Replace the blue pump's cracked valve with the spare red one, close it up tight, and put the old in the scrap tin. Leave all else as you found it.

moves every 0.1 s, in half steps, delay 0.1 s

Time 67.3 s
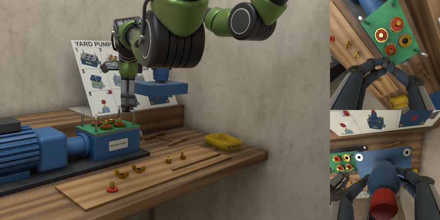C512 R498523544500600500572500569049t500463645i512530647m488529647e562487488 L476552500499600501491499600000t500510644i512489647m488498644e506501402

L601522407498514498500
L594542412498514500500
L576574428500516500500
L554600449500516498500
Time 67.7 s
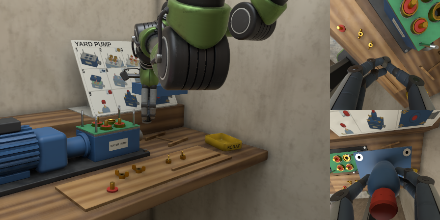C512 R498523544500600500572500569049t500463645i512530647m488529647e562487488 L493557484499600500499500600000t500510644i512489647m488498644e514509384

L531620470500514498500
L512624486500512498500
L503606494500510500500
L500580496
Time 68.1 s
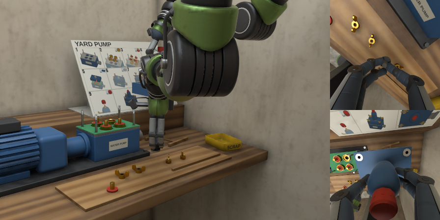C512 R498523544500600500572500569049t500463645i512530647m488529647e562487488 L498578480500600500508500600000t500510644i512489647m488498644e517510378

L501552496502504500500
L501534496
L501518496
hold
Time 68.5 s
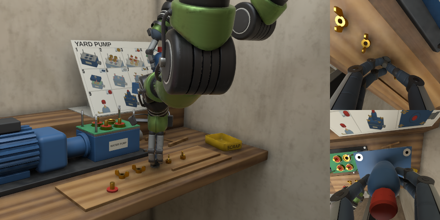C512 R498523544500600500572500569049t500463645i512530647m488529647e562487488 L498587479500600500510500599000t500510644i512489647m488498644e516510380

hold
hold
L500498496t500497499i500505498
L500496496t500499500i500500501
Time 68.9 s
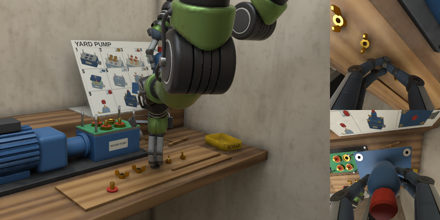C512 R498523544500600500572500569049t500463645i512530647m488529647e562487488 L498588480500600500510500599000t500510645i512489647m488498644e516510380

Lt500502500i500498500m500498500
L502494498t500503500i500497500m500497500
L502488498t500504499i500497499m500495500
L501474496t500508500i500492499m500488501
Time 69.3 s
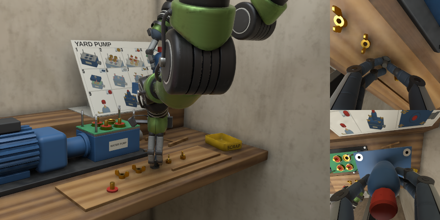C512 R498523544500600500572500569049t500463645i512530647m488529647e562487488 L498588479500600500510500599004t500513645i512487647m488496644e516510380

L497454492t500508500m500486502
L492440481500498500500t500506501m500487502
L476438455500492500500t500503501
L461448428500486500500
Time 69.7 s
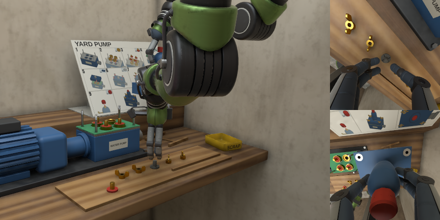C512 R498523544500600500572500569049t500463645i512530647m488529647e562487488 L497580478500600500510500600022t500521645i512480646m488483646e516510378

L446468406500482500500t500501500m500498501
L441484394500482500500m500498501
L438494391500480500500
L438498391500480502500
